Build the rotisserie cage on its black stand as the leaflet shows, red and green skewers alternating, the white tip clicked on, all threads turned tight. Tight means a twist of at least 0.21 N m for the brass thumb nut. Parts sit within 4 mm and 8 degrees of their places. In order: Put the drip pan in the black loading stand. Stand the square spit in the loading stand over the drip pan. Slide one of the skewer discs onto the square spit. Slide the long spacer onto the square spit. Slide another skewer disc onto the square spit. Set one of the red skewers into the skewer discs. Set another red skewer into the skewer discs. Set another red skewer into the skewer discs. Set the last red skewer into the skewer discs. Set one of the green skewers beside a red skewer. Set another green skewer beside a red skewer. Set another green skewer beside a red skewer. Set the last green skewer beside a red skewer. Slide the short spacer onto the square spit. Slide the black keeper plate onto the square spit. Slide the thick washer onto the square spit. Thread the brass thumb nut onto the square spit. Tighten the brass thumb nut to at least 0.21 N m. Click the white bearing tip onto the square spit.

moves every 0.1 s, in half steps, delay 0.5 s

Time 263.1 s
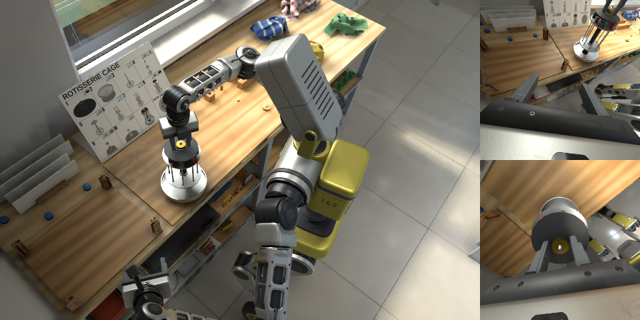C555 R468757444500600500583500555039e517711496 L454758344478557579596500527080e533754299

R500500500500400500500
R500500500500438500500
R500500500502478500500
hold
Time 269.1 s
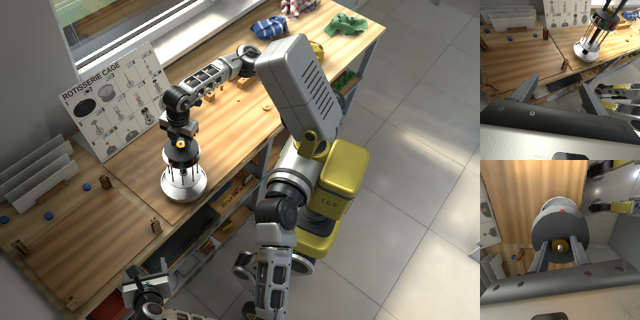C555 R468757444500600500598500478040e517709496 L454758344478557579596500527080e533754299

R500500500500394500500
R500500500500392500500
R500500500500392500500
R500500500502394500500
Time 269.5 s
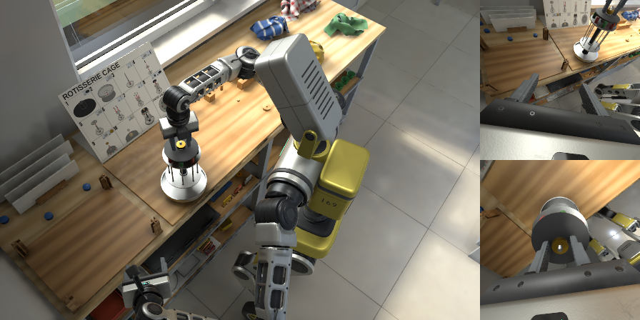C555 R468757444500600500583500556040e517711496 L454758344478557579596500527080e533754299

R500500500502400500500
R500500500500438500500
R500500500500478500500
hold
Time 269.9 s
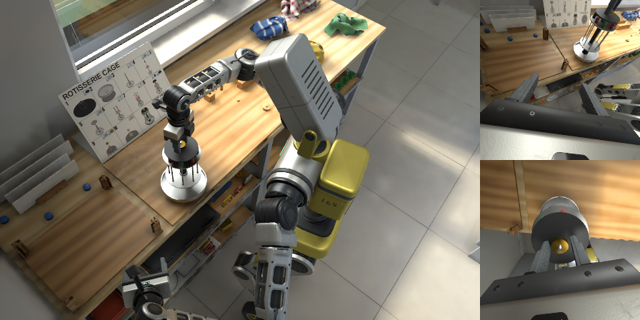C555 R468757444500600500517500599040e517713496 L454758344478557579596500527080e533754299

hold
R500502500500508500483
R500502500500522500500
R500502500500556500500
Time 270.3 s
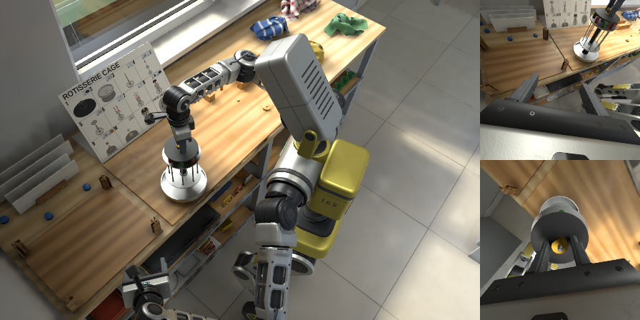C555 R468757444500600500461500592040e516714496 L454758344478557579596500527080e533754299

R500502500500590500500
R500502500500606500500
R498502500500608500490
R498502500500608500500e504484499
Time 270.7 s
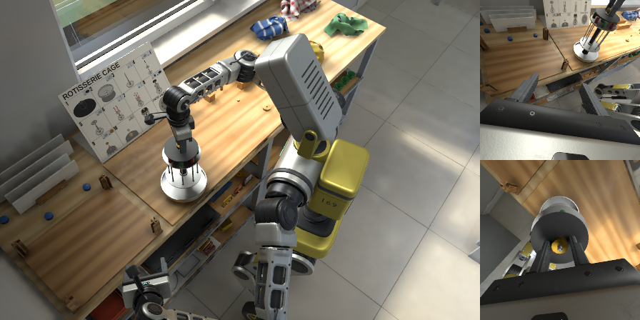C555 R468757444500600500464500593029e516714496 L454758344478557579596500527080e533754299

R500500500500608500500
R500500500500608500500
R500500500500608502500
R500500500500610502500
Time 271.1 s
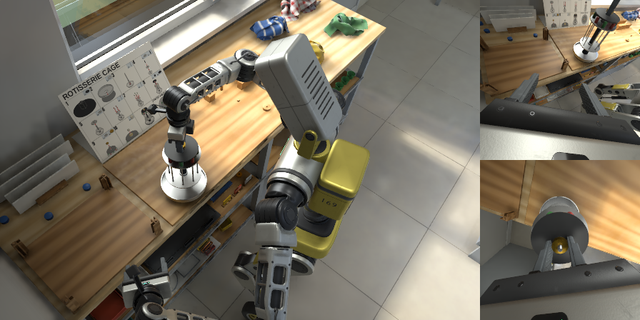C555 R468757444500600500530500596029e516713496 L454758344478557579596500527080e533754299

R500500500500610500500
R498500500500608500500
R500500500500608502500
R500500500500608502500
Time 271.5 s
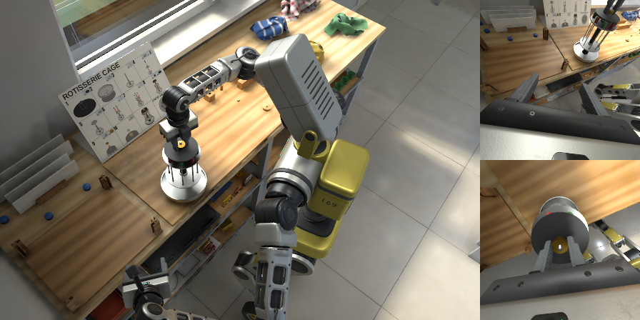C555 R468757444501600500585499553029e517710495 L454758344478557579596500527080e533754299

R498500500500608500500
R498500500500608500500
R500500500502608502500
R500500500502608502500
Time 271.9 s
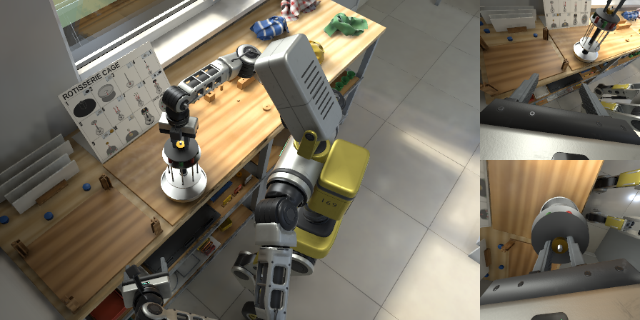C555 R468757444501600500594499465029e518708495 L454758344478557579596500527080e533754299

R500500500502608500500
R500500502502608500500
R500500502502608500500
R500500502502610500500e507476493
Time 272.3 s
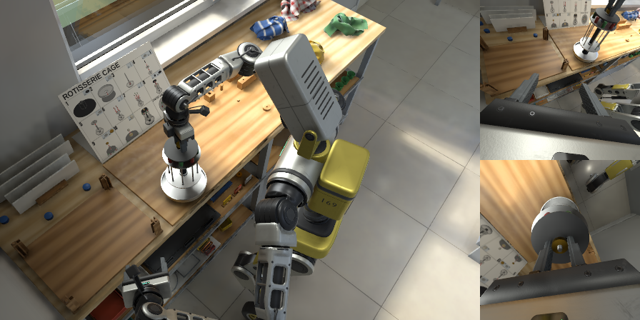C555 R468757444500600500539499408029e518706495 L454758344478557579596500527080e533754299

R500500500502610500500
R500500500502608500500
R500500500502602500500
R500500500500578500500
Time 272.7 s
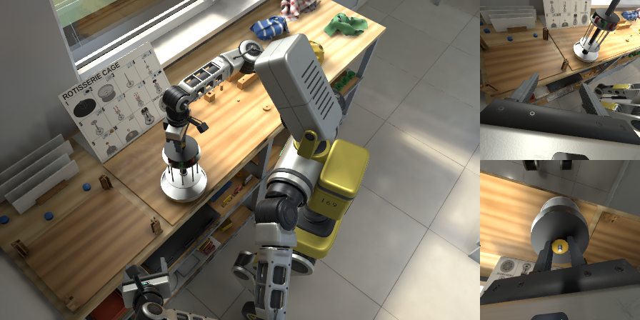C555 R468757443500600500460500408029e519703495 L454758344478557579596500527080e533754299

R500500500500550500500
R500500500500524500500
R500500500500508500500
hold
